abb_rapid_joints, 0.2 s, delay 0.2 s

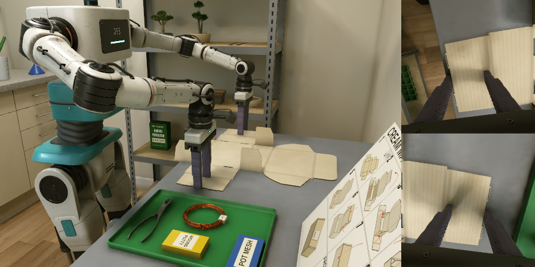R joints 72 38 -91 99 75 -78 71, 449 -155 14, 1 5 -100, -16 -99 -5, 61. L joints 73 48 -89 75 85 -75 18, 526 330 14, -1 -5 -100, -16 -99 5, 61. Torso joints 404. Base. Camera 626 -1027 454, -19 93 -32, 98 20 -1
T_ROB_R: MoveAbsJ [71.5,38.5,-90.6,98.8,74.8,-77.8,70.9], vmax, fine, tool0;
T_ROB_R: g_MoveTo 61.3;
T_ROB_L: MoveAbsJ [73.1,48.4,-88.5,75.3,84.6,-75.4,17.7], vmax, fine, tool0;
T_ROB_L: g_MoveTo 61.3;
Set_torso [404.3];
Set_base [0.0,0.0,0.0];

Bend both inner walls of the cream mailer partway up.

T_ROB_R: MoveAbsJ [72.3,38.5,-89.3,99.6,76.3,-78.3,70.7], vmax, fine, tool0;
T_ROB_R: g_MoveTo 60.0;
T_ROB_L: MoveAbsJ [75.4,49.1,-89.7,76.8,87.4,-75.6,18.4], vmax, fine, tool0;
T_ROB_L: g_MoveTo 60.1;
